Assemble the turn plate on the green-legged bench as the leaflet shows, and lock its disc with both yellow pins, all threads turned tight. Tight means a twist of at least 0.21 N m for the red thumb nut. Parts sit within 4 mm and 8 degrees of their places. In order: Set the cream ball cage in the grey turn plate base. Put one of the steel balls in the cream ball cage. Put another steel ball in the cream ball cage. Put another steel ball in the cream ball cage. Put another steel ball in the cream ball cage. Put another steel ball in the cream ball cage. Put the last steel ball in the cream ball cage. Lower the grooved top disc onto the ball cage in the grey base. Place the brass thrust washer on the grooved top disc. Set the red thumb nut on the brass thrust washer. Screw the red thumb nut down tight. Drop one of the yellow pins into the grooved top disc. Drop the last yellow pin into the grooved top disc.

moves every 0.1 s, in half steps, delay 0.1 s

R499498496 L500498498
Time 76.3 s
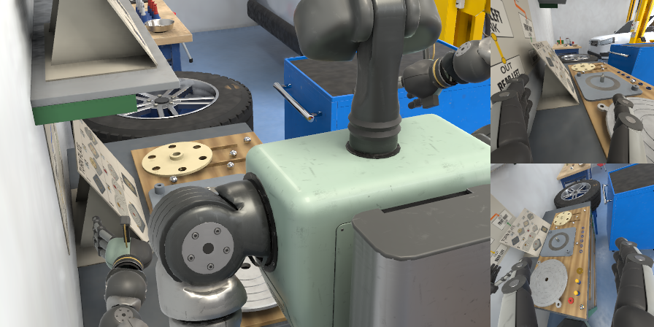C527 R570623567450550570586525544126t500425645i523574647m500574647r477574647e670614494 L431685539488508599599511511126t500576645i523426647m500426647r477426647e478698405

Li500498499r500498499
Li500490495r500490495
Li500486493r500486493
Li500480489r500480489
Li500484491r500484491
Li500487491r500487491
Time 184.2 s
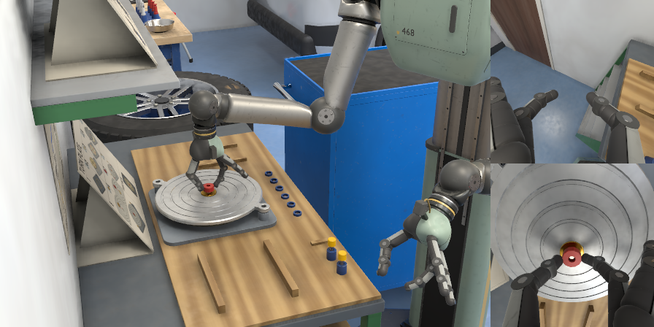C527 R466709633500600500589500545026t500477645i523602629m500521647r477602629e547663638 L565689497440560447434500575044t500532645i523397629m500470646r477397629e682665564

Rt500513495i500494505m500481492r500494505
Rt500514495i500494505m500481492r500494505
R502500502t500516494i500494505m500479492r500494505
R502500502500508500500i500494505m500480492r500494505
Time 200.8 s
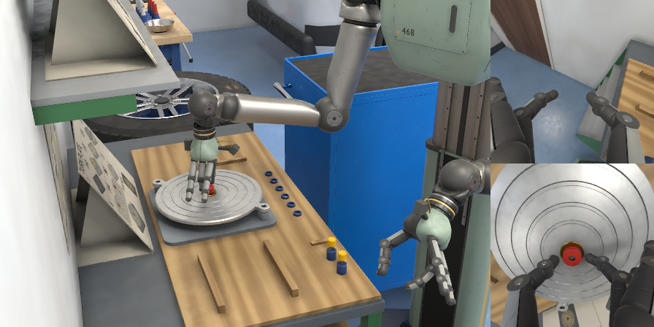C527 R466710633500600500495500400040t500470645i523603629m500528647r477598634e551666647 L565689497440560447434500575044t500532645i523397629m500470646r477397629e681665564

R502498502500394500500e484490473
R502498502502394500500
R502498502502394500500
R502498502500394500500r500504497
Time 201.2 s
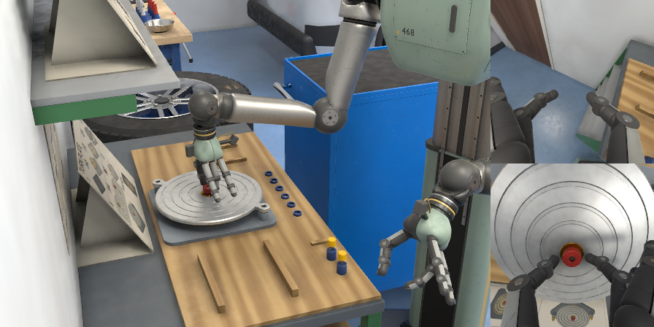C527 R466710634500600500560500420040t500470645i523603629m500528647r477597634e549664642 L565689497440560447434500575044t500532645i523397629m500470646r477397629e682665564

R502498502500402500500
R502498500500440500500
R502498500500478500500r500504496
hold
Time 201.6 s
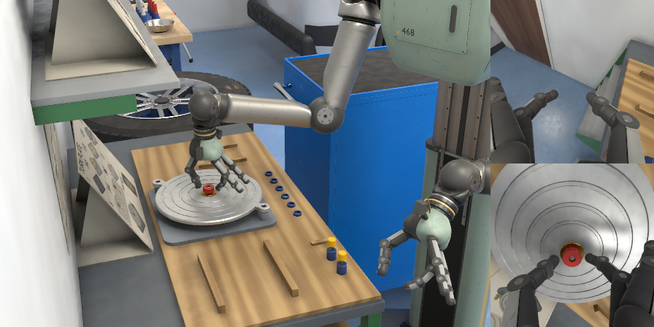C527 R466710633500600500597500475040t500470645i523603629m500528647r477600632e547663638 L565689497440560447434500575044t500532645i523397629m500470646r477397629e682664564

Rr500504497
hold
hold
R500500502500466500500t500505500m500496500r500501499e498500500
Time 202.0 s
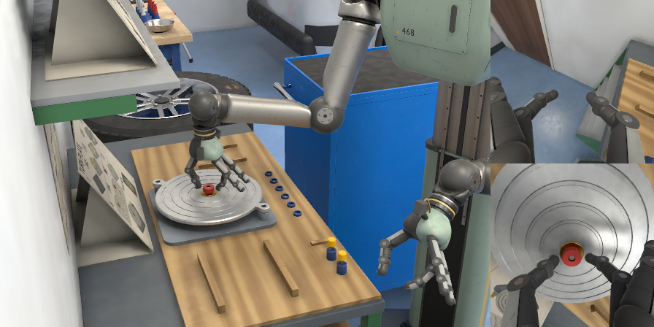C527 R466710633500600500597500475040t500470645i523603629m500528647r477602630e547663638 L565689497440560447434500575044t500532645i523397629m500470646r477397629e682664564

R500500502500438500500t500508500m500493500e499502504
R502498502500452500500t500511500m500490500
R503500503t500503500m500495500
Rt500505498i500498502m500493498r500499501
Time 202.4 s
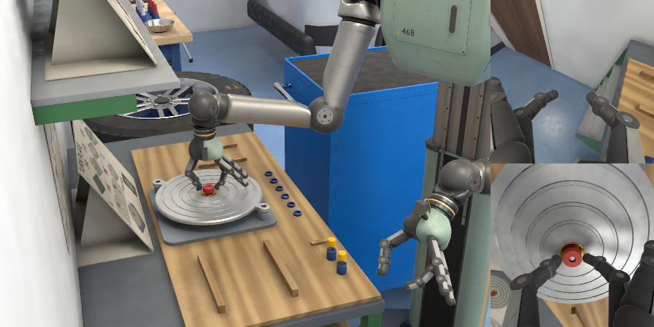C527 R466710634500600500600500506029t500476646i523603629m500522647r477602629e547663638 L565689497440560447434500575044t500532645i523397629m500470646r477397629e682665564

Rt500510496i500494505m500485494r500495504
Rt500516494m500478491r500494505
R500498502500508500500i500494505r500494505
R502498502500546500500t500516494i500494505m500478491r500494505
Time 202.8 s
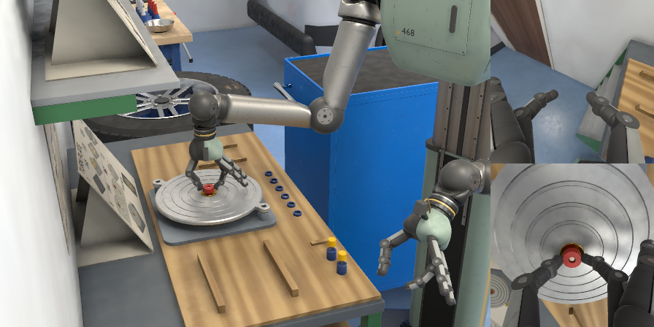C527 R466710634500600500600500505026t500477645i523598633m500521646r477598633e547663638 L565689497440560447434500575044t500532645i523397629m500470646r477397629e682665564

R502498502500588500500i500494505r500494505
R500498502500606500500t500514496i500493505m500480493r500493505
R500498502500608502500t500515495i500494504m500478492r500493504
R500498502500608502500r500496502
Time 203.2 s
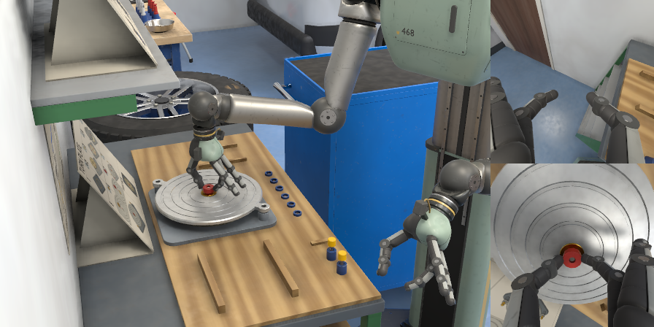C527 R466710634500600500583500444026t500477645i523591639m500521646r477591639e550665644 L565689497440560447434500575044t500532645i523397629m500470646r477397629e682665564

R500498500498610500500i500496502m500477491r500495503
R500498502498612500500i500496502r500493504
R500498502500610502500
R500498502500610502500i500495502r500496502
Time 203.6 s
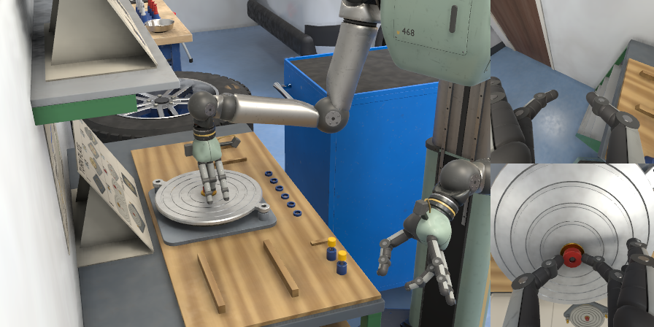C527 R466710634500600500516500401026t500478645i523586642m500521646r477584642e552667649 L565689497440560447434500575044t500532645i523397629m500470646r477397629e681665564

R498498502500610500500i500495502r500497501
R498498502500610500500
R498498502500610502500i500496502r500498501
R498496502500608502500r500497501
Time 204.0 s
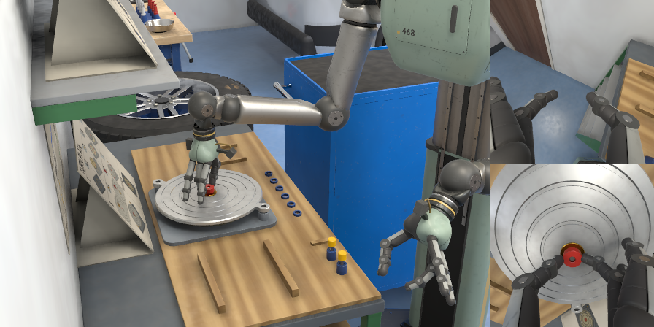C527 R466711634500600500438500422026t500478645i523581644m500521646r477580644e553667654 L565689497440560447434500575044t500532645i523397629m500470646r477397629e681665564

R498496502498610500500
R498498502498612500500
R498498502500612502500
R499496504500610502500
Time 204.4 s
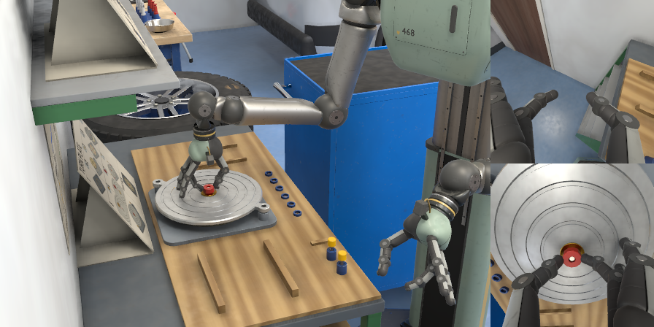C527 R466711634500600500400500493026t500477645i523578645m500521646r477577645e552668658 L565689497440560447434500575044t500532645i523397629m500470646r477397629e681665564

R499496504500610500500
R498498502500610500500
R498496502500610500500
R499496504498610500500
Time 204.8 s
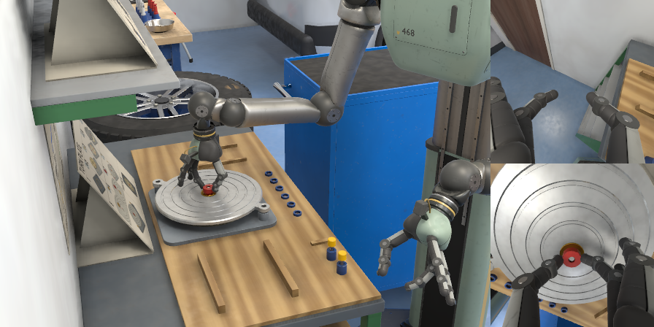C527 R466711634500600500427500569025t500477645i523578645m500520646r477577645e549667662 L565689497440560447434500575044t500532645i523397629m500470646r477397629e681665564

R499496504498610502500
R500496502500608502500
R500496502500608500500
R498496502500610500500
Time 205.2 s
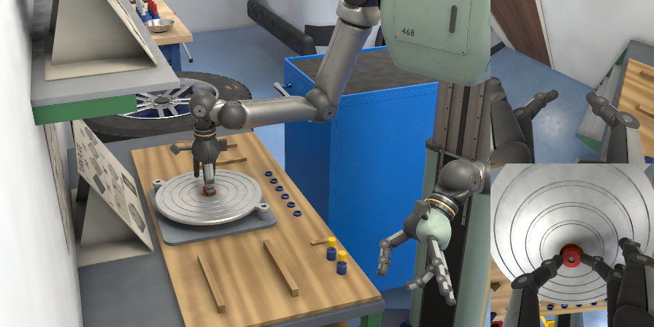C527 R467711634499600500491500600025t500477645i523578645m500520646r477577645e546666665 L565689497440560447434500575044t500532645i523397629m500470646r477397629e681665564

R498496502500610500500
R498496502500610500500
R498496500498610500500
R498496500498608500500e482492504
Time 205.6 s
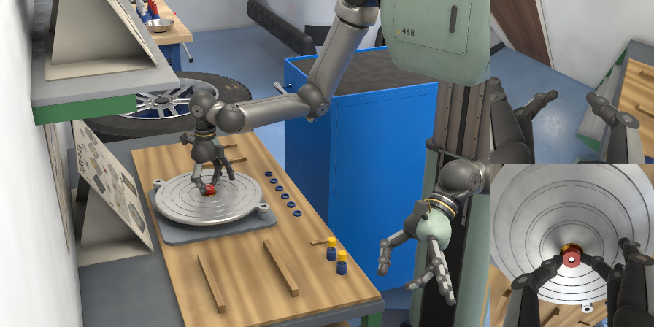C527 R467711634500600500575500566025t500477645i523578645m500520646r477577645e539663669 L565689497440560447434500575044t500532645i523397629m500470646r477397629e682665564

R498496502500608500500e486494503
R498496502500612500500e488494503
R498496502500604500500e492496500
R498496502500566500500
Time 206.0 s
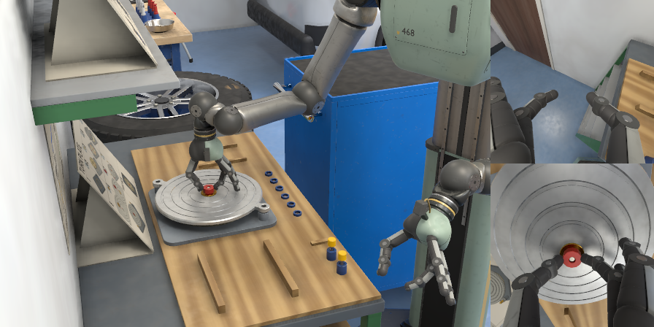C527 R467711634500600500600500491025t500477645i523578645m500521646r477577645e538662670 L565689497440560447434500575044t500532645i523397629m500470646r477397629e681665564

R498496502500524500500
hold
hold
hold
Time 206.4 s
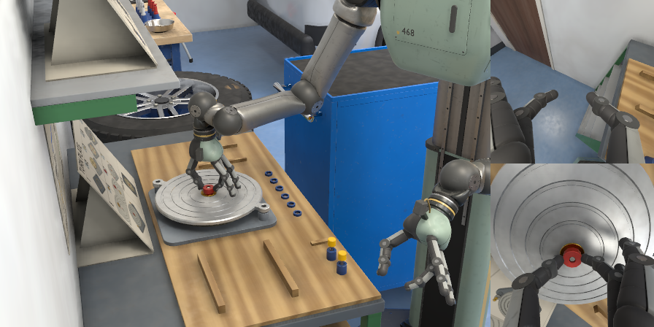C527 R467711634500600500596500472025t500478645i523578645m500521646r477577645e537662670 L565689497440560447434500575044t500532645i523397629m500470646r477397629e682665564

R498494502t500508498m500488497
Rt500499500m500499500
Rm500501500
Rt500499500
Rt500499500m500499499
R502496500500492500500t500498500m500499499
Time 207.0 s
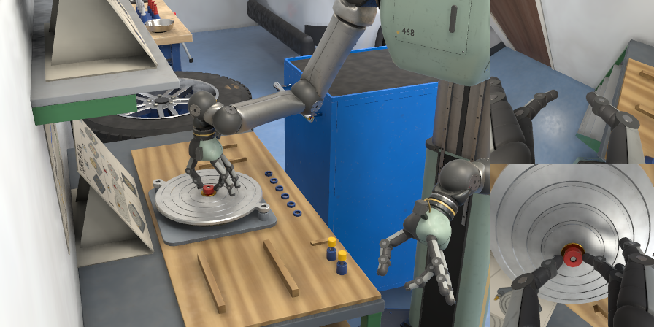C527 R466711634500600500596500472030t500477645i523578645m500524647r477577645e537662670 L565689497440560447434500575044t500532645i523397629m500470646r477397629e681665564

R502498500500454500500t500495500i500502499m500503499r500502499
R502498502500412500500t500494500i500513493m500504499r500512494
R502498502500394500500i500514492m500504499r500517491
R502498502500390500500i500514492m500502500
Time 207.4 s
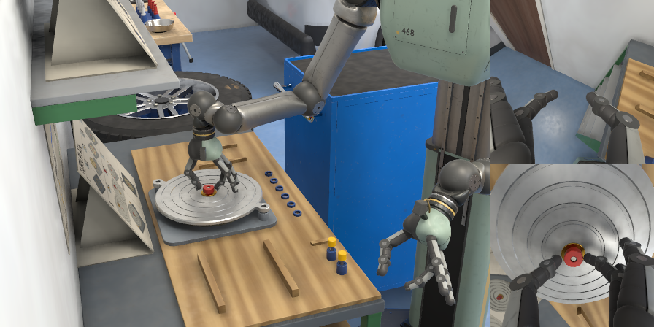C527 R466710634500600500599500516037t500472645i523584642m500527646r477583643e541663668 L565689497440560447434500575044t500532645i523397629m500470646r477397629e681665564

R502498502500390502500i500513491r500513491
R502498502500390502500i500511492r500510492
R502500502500390500500i500508494r500508493
R502500500500390500500
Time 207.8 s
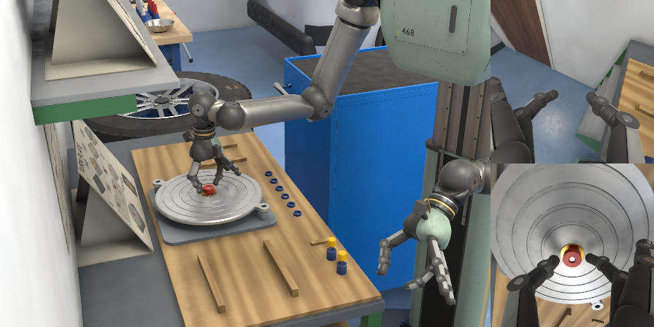C527 R466710634500600500555500583040t500470645i523599632m500528646r477599632e546666665 L565689497440560447434500575044t500532645i523397629m500470646r477397629e681665564

R502498500500390500500i500502498
R502498502500392500500
R500498502500390502500r500501499
R502498500500392502500i500503497
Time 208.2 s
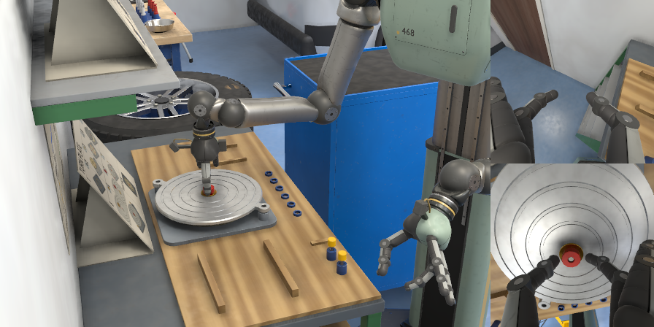C527 R466710634500600500486500599040t500470645i523601631m500528646r477602629e549667662 L565689497440560447434500575044t500532645i523397629m500470646r477397629e681665564

R502498500500390500500
R502498502500388500500
R502500502500390500500
R500500500500390500500
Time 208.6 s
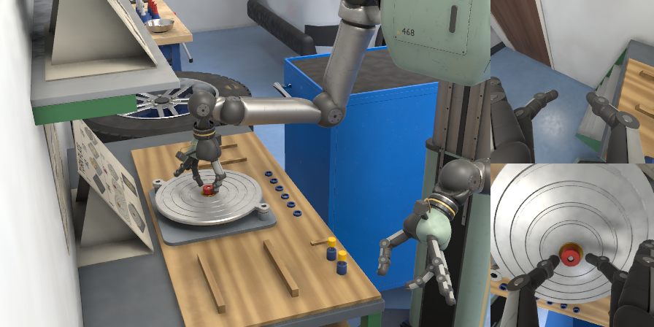C527 R466710634500600500412500548040t500470645i523601631m500528646r477602629e552668657 L565689497440560447434500575044t500532645i523397629m500470646r477397629e681665564

R500498500500392500500
R502498502500388500500
R502498502500392500500
R502498500500392500500
